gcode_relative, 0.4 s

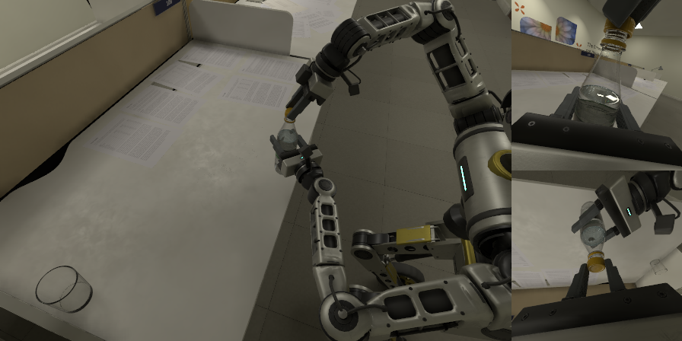R 525 -61 1015, 46 15 -87, -33 95 0, 30. L 541 -75 907, 69 -72 7, -73 -69 0, 57. Camera 420 523 1442, 21 -63 -75, -94 -34 1

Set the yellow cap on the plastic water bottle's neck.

T1 G91 G1 X1.1 Y0.2 Z-6.9 A0.1 B0.1 C4.2 S18.0
T2 G91 G1 X0.0 Y0.0 Z0.0 A0.0 B0.0 C0.0 S52.2
